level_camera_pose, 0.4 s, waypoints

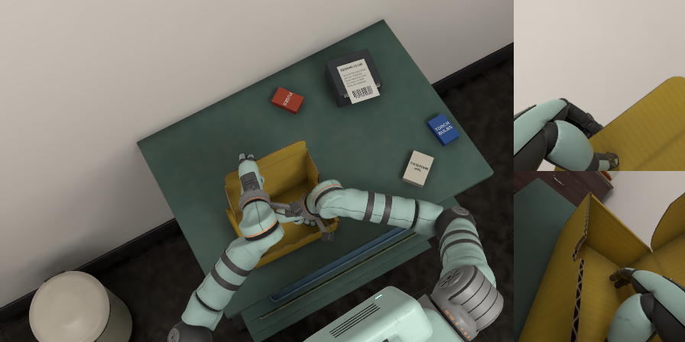R -13 1691 510, -3 100 1, -100 -3 5, 81, tips 13 -31 89, 18 110 90, 3 109 92. L -82 1431 568, 1 84 54, 37 50 -78, 12, tips 13 -25 105, 17 -50 106, 4 -50 106. Base. Camera 2469, -5 93 36, 100 5 0
R497923377497600501400497505081t500500500i500500500m500500500 L480858392501584554537550422012t500500500i500500500m500500500 B500500500

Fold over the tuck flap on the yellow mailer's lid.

R497926377498600499400498505081t503507506m500492506 L479858392501584554537550422000t501489498i500509499m500508499
